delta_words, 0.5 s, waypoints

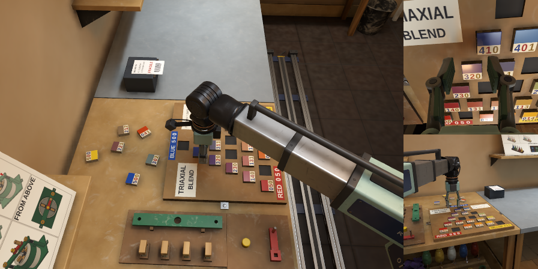R 8 778 523, 0 100 0, 7 0 100, 46. Base. Camera 842, 0 80 60, 100 0 0

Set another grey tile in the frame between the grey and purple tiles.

R left 161 down 13 away 6 cw 8 B500500500
